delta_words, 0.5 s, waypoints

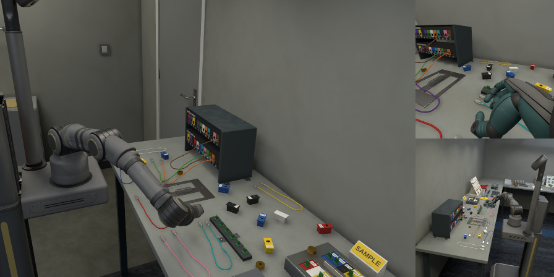R -37 624 903, -32 73 60, 88 0 47, 12, tips 14 22 90, 14 57 92, 5 36 63. Base. Camera 706, 2 36 93, 100 -5 0

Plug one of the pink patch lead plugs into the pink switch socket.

R left 36 down 68 away 8 close 1t500500500i500500500m500500500 B500499500
